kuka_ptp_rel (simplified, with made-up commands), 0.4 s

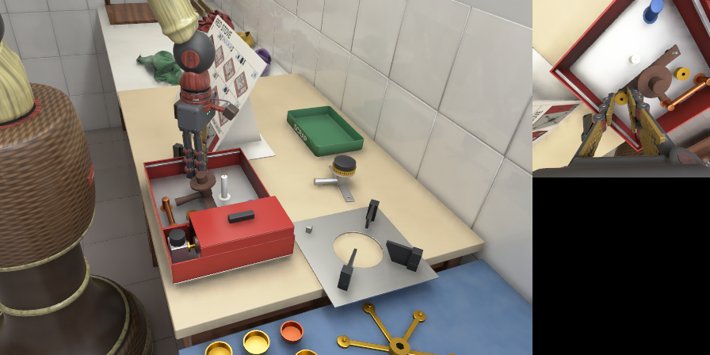R joints 12 9 42 104 0 25 -166, 471 -92 58, 0 0 -100, -43 -90 0, 24. Torso joints 250. Base. Camera 473 -925 632, 15 80 -58, 99 -15 5

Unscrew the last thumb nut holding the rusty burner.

PTP_REL {A1 0.09, A2 -0.03, A3 0.01, A4 0.04, A5 0.01, A6 -0.02, A7 -0.10}
GRIP(39.5)
